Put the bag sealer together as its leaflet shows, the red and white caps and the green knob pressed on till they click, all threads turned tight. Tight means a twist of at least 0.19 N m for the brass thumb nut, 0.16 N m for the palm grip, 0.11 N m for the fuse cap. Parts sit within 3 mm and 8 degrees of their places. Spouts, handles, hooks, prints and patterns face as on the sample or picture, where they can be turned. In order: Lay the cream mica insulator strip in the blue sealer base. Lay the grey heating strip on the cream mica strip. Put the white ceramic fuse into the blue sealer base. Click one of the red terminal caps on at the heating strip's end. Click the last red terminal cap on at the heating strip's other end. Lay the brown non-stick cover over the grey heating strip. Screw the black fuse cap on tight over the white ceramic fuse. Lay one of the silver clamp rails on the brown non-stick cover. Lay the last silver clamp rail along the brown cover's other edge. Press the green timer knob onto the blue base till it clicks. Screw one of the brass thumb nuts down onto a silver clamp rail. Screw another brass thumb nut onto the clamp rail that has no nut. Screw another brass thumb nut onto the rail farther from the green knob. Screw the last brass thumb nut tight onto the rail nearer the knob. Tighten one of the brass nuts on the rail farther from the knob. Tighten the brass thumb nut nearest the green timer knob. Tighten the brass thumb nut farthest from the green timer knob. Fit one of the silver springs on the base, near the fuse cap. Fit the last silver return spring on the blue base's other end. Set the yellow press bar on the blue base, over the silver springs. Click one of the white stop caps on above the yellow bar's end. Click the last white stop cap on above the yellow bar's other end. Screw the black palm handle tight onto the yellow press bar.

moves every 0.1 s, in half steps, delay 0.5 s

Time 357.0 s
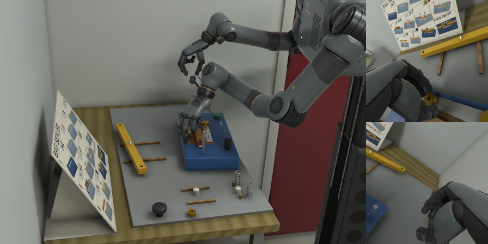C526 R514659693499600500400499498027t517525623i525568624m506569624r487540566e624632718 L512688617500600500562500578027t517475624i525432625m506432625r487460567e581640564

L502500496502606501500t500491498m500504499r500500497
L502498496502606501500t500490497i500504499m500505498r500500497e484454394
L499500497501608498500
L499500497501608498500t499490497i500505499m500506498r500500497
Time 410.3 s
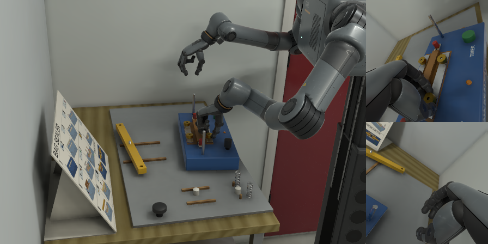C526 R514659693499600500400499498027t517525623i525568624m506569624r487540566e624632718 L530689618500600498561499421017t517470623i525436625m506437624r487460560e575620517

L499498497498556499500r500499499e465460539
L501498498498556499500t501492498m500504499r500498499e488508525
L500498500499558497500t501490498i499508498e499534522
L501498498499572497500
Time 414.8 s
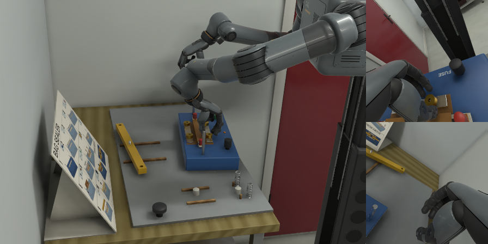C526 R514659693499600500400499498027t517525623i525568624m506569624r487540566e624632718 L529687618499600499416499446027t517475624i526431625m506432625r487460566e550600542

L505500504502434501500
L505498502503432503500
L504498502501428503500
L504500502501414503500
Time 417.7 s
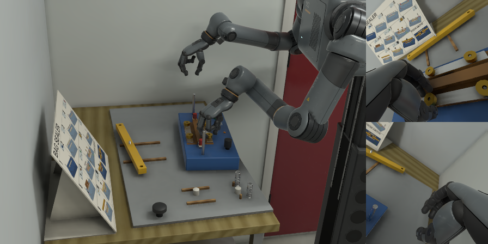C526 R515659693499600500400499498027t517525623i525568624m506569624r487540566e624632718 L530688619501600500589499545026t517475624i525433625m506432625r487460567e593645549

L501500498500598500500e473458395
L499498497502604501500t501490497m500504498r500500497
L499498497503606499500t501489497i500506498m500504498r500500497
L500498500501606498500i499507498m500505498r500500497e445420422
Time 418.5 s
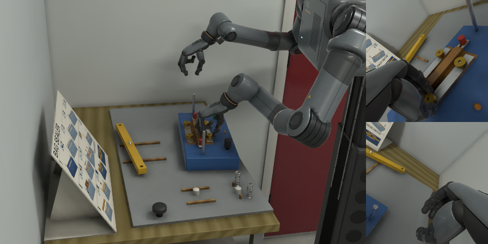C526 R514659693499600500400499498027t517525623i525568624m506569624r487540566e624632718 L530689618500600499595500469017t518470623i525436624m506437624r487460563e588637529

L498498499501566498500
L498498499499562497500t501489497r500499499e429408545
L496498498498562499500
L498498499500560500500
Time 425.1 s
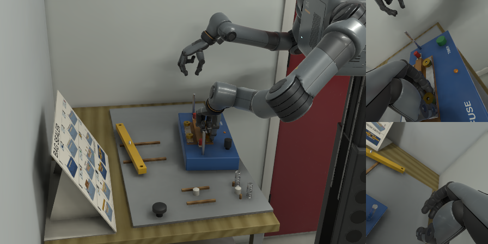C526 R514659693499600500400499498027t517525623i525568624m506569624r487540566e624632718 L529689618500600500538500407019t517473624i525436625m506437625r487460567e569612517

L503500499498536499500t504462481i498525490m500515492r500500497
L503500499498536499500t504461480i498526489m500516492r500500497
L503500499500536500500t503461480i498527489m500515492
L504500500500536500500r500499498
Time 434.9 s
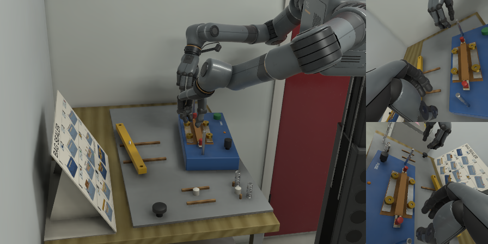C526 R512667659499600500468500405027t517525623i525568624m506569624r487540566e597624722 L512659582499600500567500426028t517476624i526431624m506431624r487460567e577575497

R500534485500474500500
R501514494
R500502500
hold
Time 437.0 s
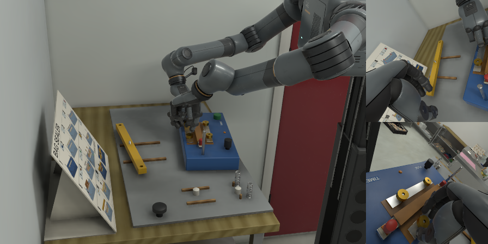C526 R510689641499600500540500408027t517525623i525568624m506569624r487540566e574627703 L507659573500600500583500444028t517476624i526431624m506431624r487460567e581577495

Rt500504500i500496500m500496500
hold
R500500500500502500500i500496500m500496500
Rt500498500i500496500m500496500
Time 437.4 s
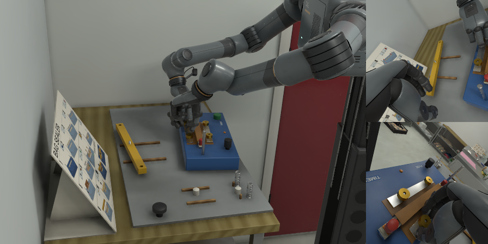C526 R510689641499600500540500408027t517525623i525568624m506569624r487540566e575627703 L507659573500600500583500444028t517476624i526431624m506431624r487460567e581577495

R500500500500502500500i500496500m500496500
R500500500500504500500i500498500m500495500
R500500500500516500500t500507499i500497499m500497499
R499500502500528500500t502524493i499490496m500490495r500500498
R499500502500534500500t504538484i499482493m500484491r500500497
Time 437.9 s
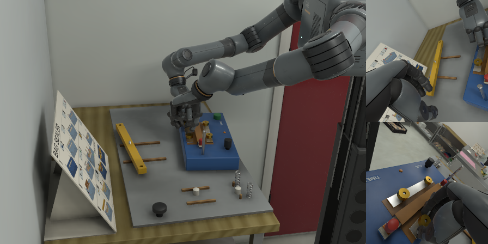C526 R510689642499600500539500408020t517527623i525564624m506564624r487540566e575627703 L507659573500600500583500444028t517476624i526431624m506431624r487460567e581577495

R499498502500536500500t505537483i498481492m500482490
R500498500500534500500t505529488i499485494m500486493r500500497
R498498499501534503500t506525490i499486495m500487494r500500497
R498498499501536503500t507530487i499484494m500485492
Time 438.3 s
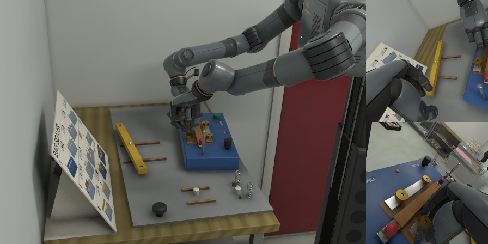C526 R510689641500600500528500404017t517529623i525562624m506561624r487540566e578628705 L507659573500600500583500444028t517476624i526431624m506431624r487460567e581577495

R498498499500536500500t509534484i499482493m500483491r500500497
R497498501500536500500t511538481i498481492m500481490
R496498500499534502500r500501497
R496498500499526502500t513537481
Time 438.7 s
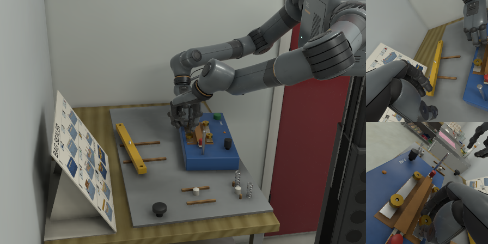C526 R511690642500600500505500400014t514531622i525561624m506561624r487540563e582630707 L507659573500600500583500444028t517476624i526431624m506431624r487460567e581577495

R496498500500518500500t514537481r500501498
R496498500500514500500
R496498500500512500500
R496498500501512503500t515538481r500501499
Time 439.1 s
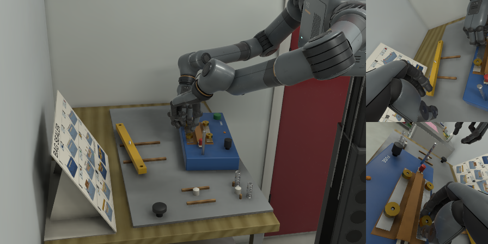C526 R511689641500600500479500402013t511531622i525560624m506562624r487540559e589632709 L507659573499600500583501444028t517476624i526431624m506431624r487460567e581577495

R496498500501514503500
R496498500500514500500
R495498502500514500500
R496498500500514500500t516538480
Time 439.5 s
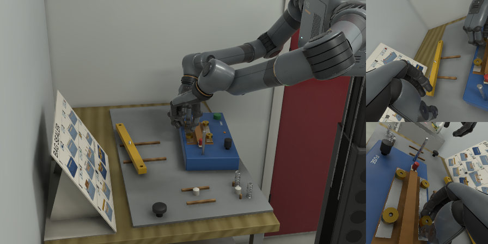C526 R511689641500600499467499406013t511531622i525560624m506562624r487541557e593634709 L507659573499600500583501444028t517476624i526431624m506431624r487460567e581577495

R496498500502514501500
R496498500502514501500
R497498501500514500500
R497498503500514500500
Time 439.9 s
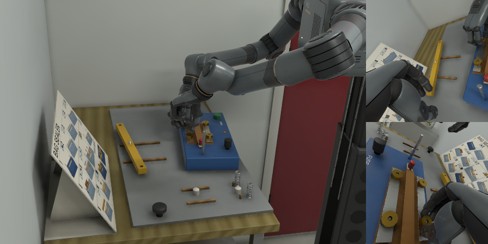C526 R511689641500600499459499409013t512531622i525560624m506562624r486542556e595635709 L507659573499600500583501444028t517476624i526431624m506431624r487460567e581577495

R495498502500514500500
R497498501499514502500
R500500500500496500500t515538480
hold
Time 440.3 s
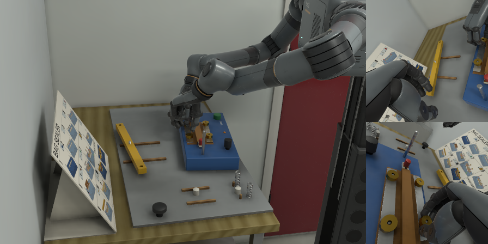C526 R511689641500600500450500413014t514531622i525560624m506562624r486542556e597636708 L507659573499600500583501444028t517476624i526431624m506431624r487460567e581577495

hold
hold
hold
R499492502502502501500t509525491i499488496m500488495
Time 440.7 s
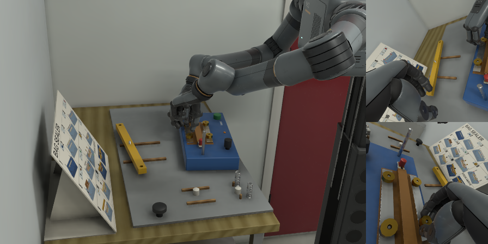C526 R511689641499600499445499417014t514531622i525560624m506562624r486542556e600637707 L507659573499600500583501444028t517476624i526431624m506431624r487460567e581577495

R497484501502500501500t501504499i500498499m500498499
R497484501499498502500t500499500i500501500m500500499
R497486501499490502500t500499500m500501500
R499492502502454501500t500499500i500501500m500502500
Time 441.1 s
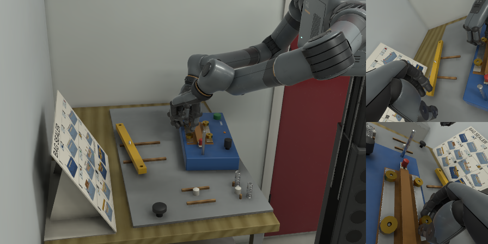C526 R511689641500600499448499414014t516531622i525560624m506562624r486542556e598637708 L507659573500600500583500444028t517476624i526431624m506431624r487460567e581577495

R502502501503414499500t500498499i500502499m500503500e425462505
R497502503501398498500t500495500i500505500m500505500r500499503
R498500499499400497500t500496500i500505500m500505500r500498506
R501498498498426499500t500498501m500503501r500498508
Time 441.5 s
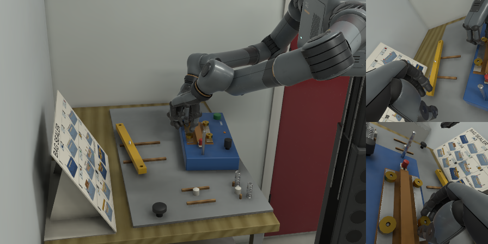C526 R511688641499600499451499413018t516528623i525563624m506562624r486542556e598636709 L507659573500600500583500444028t517476624i526431624m506431624r487460567e581577495

R503500499498458499500i500502501
R504506500501482498500r500500504
R504512502501494498500r500500503
Rt501500500
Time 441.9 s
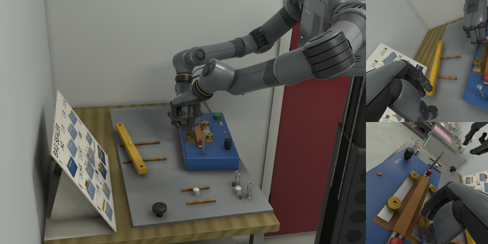C526 R510688642499600501510501401024t516526622i525566624m506566624r487542558e584629709 L507659573499600500583500444028t517476624i526431624m506431624r487460567e581576495

hold
hold
hold
hold
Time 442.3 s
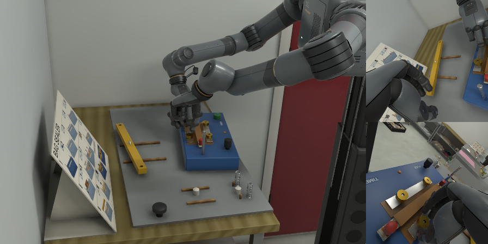C526 R511689642499600500538501408027t516525623i525569625m506568625r487540565e574626704 L507659573499600500583501444028t517476624i526431624m506431624r487460567e581577495

hold
hold
hold
hold
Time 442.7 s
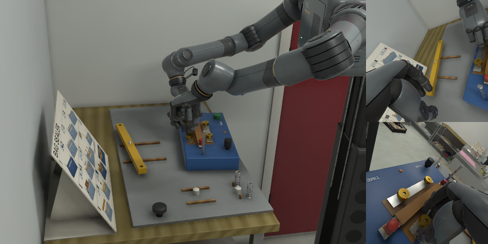C526 R510689642500600500538500408027t517525623i525569625m506568625r487540567e574626704 L507659573500600500583500444028t517476624i526431624m506431624r487460567e581577495

R503502499t500504500i499494500m500494500
hold
R500500500497500501500i499494500m500494500
Rt500504500i499494499m500494499
Rt500499500i500498499m500499499
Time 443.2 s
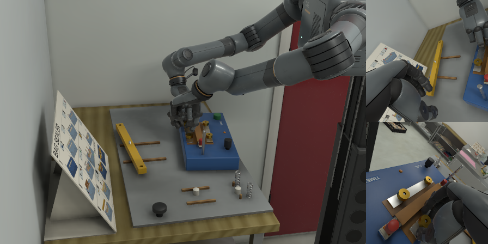C526 R510689642500600500538500408027t517525623i525569625m506568625r487540567e574626704 L507659573500600500583500444028t517476624i526431624m506431624r487460567e581576495

R500500500502504501500t501516495i499491497m500492496r500500499
R500500500502514501500t503531488i499484494m500485493r500500497
R500500500500524500500t505541480i498478491m500480490
R500498500498530499500t506540480r500500497
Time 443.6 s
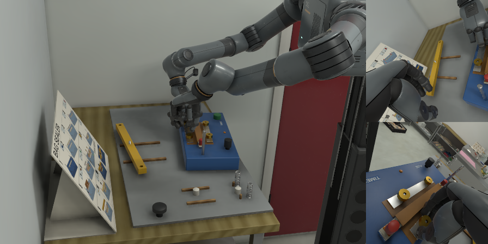C526 R511690641499600499538500408019t517527623i525563625m506563625r487540567e575626704 L507659573500600500583500444028t517476624i526431624m506431624r487460567e581576495

R498498499500532500500t508540480i498478491m500480490r500500497
R498498499500530500500i498479491m500479489r500500497
R496498498499530502500t511540480r500500497
R496498500500532500500
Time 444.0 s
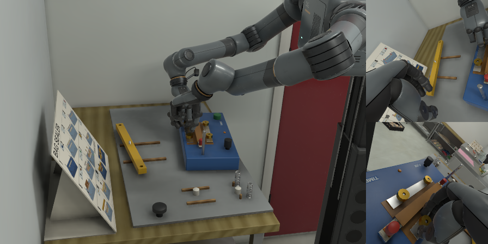C526 R511690641499600500534501406015t516530623i525561624m506561624r487540566e576627705 L507659573500600500583500444028t517476624i526431624m506431624r487460567e581577495

R496498500500532500500t514541479r500501497
R496498500499532502500
R496498500499532502500
R497498501502532501500t516541479r500501498
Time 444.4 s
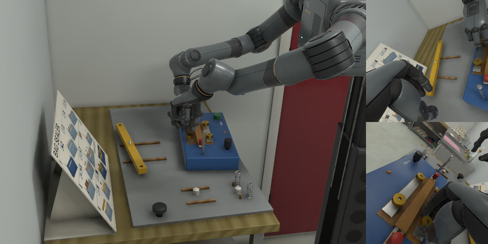C526 R511690641500600500512500401014t512530623i525559624m506562624r487540562e581629708 L507659573499600500583501444028t517476624i526431624m506431624r487460567e581576495

R497498501502530501500
R497498501500520500500t518541479r500501499
hold
Rt519542478r500501500
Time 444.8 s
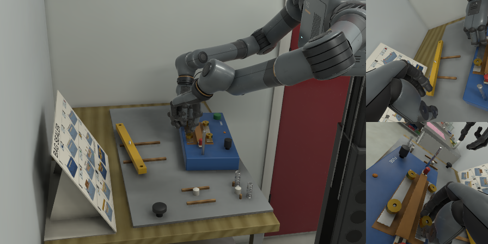C526 R511690641500600499489499401014t510530622i525559624m506561624r487541558e587631710 L507659573500600500583500444028t517476624i526431624m506431624r487460567e581576495

hold
Rt511533487i499485494m500483492
Rt498511497i500495498m500494498
Rt493499500i500501500m500500499r500499500
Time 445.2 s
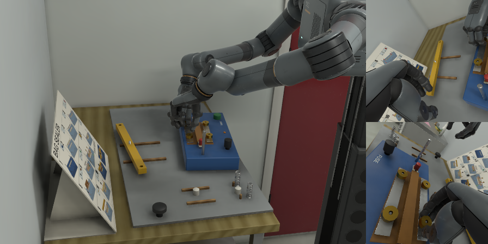C526 R511689641500600499471499404014t509530622i525559624m506561624r487542557e592632710 L507659573500600500583501444028t517476624i526431624m506431624r487460567e581576495

Rt493499499i500502500m500501499
R497500503t495498499i500502500m500501499
Rt497498499i500502500m500501500
Rt500495500i501506500m500505500r500500502
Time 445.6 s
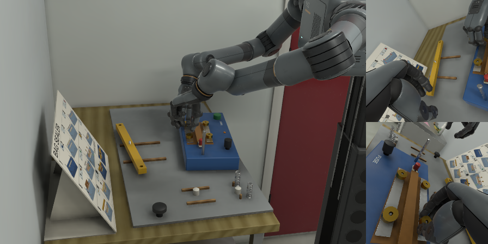C526 R511689641500600499470499405015t517530623i525559624m506562625r486543557e592633710 L507659573499600500583501444028t517476624i526431624m506431624r487460567e581576495

Rt503496500i501508500m500506500r500499505
Rt505498501i501508500m500504500r500498506
Ri500503500m500501500r500498506
Rt503501501r500499505
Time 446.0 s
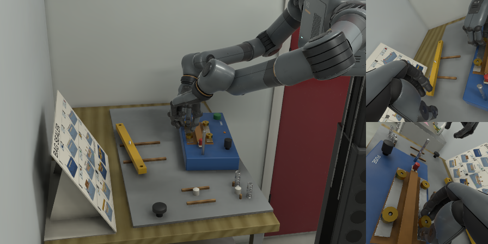C526 R511689641499600499470499405020t511527623i525562624m506564624r487542557e592633710 L507659573499600500583501444028t517476624i526431624m506431624r487460567e581576495

Ri500498500r500500504
hold
hold
R500498500
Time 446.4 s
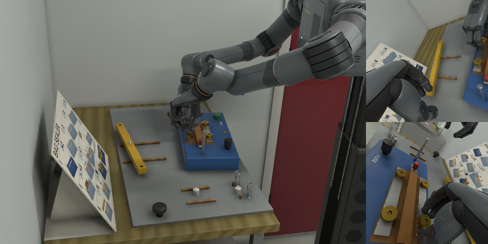C526 R510689641499600499470499405030t515523623i526571625m506570624r487540563e592633710 L507659573500600500583500444028t517476624i526431624m506431624r487460567e581577495

R500484500
R504468500500496500500
R517458501500474500500
R530458502500450500500
R540472503500434500500
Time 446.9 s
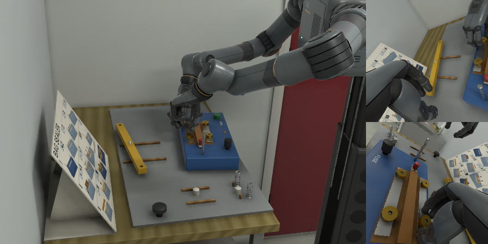C526 R511689641499600499470499405029t516524624i526569624m506569624r487540566e592633710 L507659573500600500583500444028t517476624i526431624m506431624r487460567e581577495

R547492504500428500500
R548506504501428498500
R548512504501430498500
R539516502500440500500
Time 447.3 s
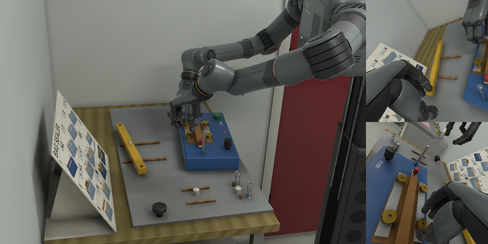C526 R513682641499600499483499402028t516524624i526569624m506569624r487540567e589629713 L507659573500600500583500444028t517476624i526431624m506431624r487460567e581576495

R525518503500456500500
R514512502501478498500
R504504500501494498500
hold
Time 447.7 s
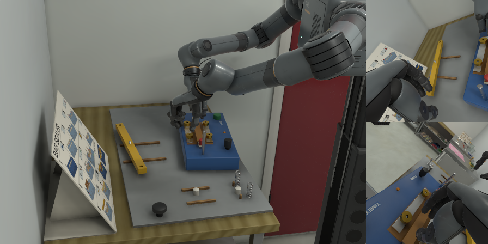C526 R523681642499600500535500406028t516524624i526569624m506569624r487540567e584625714 L507659573500600500583500444028t517476624i526431624m506431624r487460567e581576495

hold
R499512502500500500500
R499522502500498500500
R502526501
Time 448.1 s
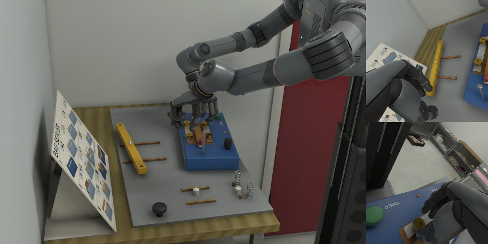C526 R528684643499600500558501419028t516524624i526569624m506569624r487540567e582625713 L507659573500600500583500444028t517476624i526431624m506431624r487460567e581576495

R500522500
R500512500
hold
R500500500
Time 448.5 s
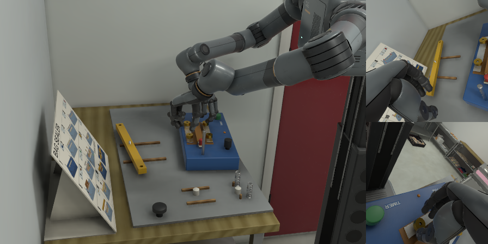C526 R528685643499600500558500419028t516524624i526569624m506569624r487540567e581625712 L507659573500600500583500444028t517476624i526431624m506431624r487460567e581576495

hold
Rt501504500i500498500m500498500
Rt501506500i500496500m500495500
R503500499500502500500i500496500
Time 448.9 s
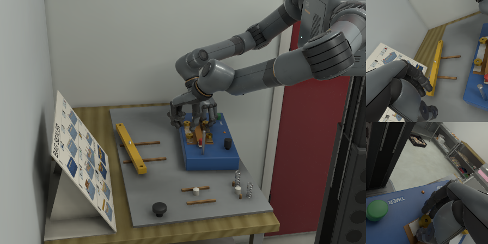C526 R528690643499600500559500419028t516524624i526569624m506569624r487540567e581626711 L507659573500600500583500444028t517476624i526431624m506431624r487460567e581576495

R503500499t500506500i500496500m500495500
Rt500501500i500496500m500495500
R500500500500502500500i500495500m500495500
R500500500500504500500t501504499i500499500m500499500
R500500500500516500500t502521494i499493498m500494497r500500499
R500500500500528500500t504536485i499485494m500487493r500500497
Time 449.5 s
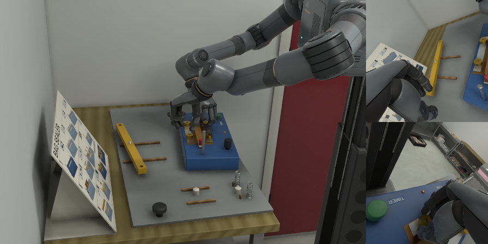C526 R528690643499600500559500419021t517528624i525566625m506565624r487540567e582626711 L507659573500600500583500444028t517476624i526431624m506431624r487460567e581576495

R502500501498534499500t507545477i498479491m500481489
R503500499498536499500r500500497
R501500498500536500500i498479491m500480490r500500497
R501498498502534501500m500479489r500500497
